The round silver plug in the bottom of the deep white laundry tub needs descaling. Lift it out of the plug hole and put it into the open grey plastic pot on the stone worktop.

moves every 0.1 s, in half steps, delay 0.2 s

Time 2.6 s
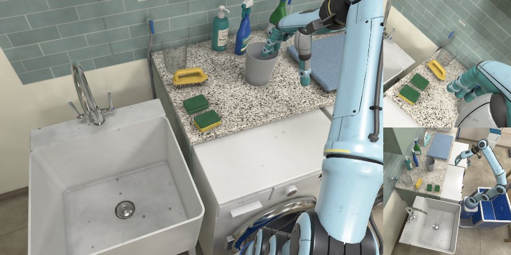C550 R561612396500600500450500587114t518487647i525624648m505625649r485625645l467623622e557618286

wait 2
Ri501500500r500488501l500497501
Ri502500500m502500500r500451492l502474508
Ri503500500r502431465l507437495
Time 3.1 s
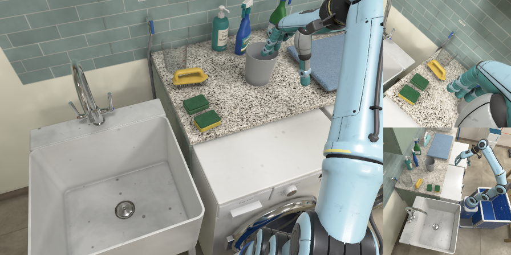C550 R561612396500600500450500587114t518487647i525624648m505625649r485625645l467623622e557618286

Rm502500500r503443437l509429461
Rr503475446l506456446
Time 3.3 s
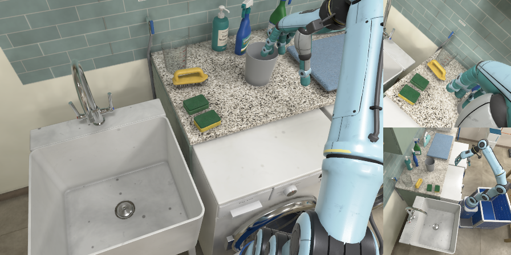C550 R561612396500600500450500587114t518487647i527624649m506625649r485589642l468605629e557618286

Rl501489459
Rl500501485
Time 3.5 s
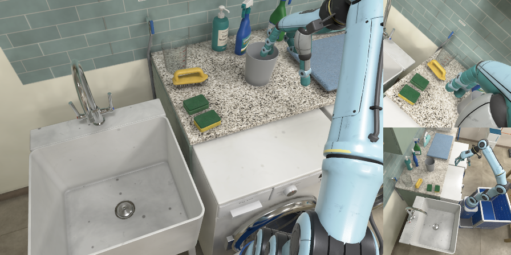C550 R561612396500600500450500587114t518487647i528624648m507625649r488548586l475544590e557618286

R500500500i500499500r500500498l501501494
R492508503502496500500t500503501i500494501m500496500l501501496
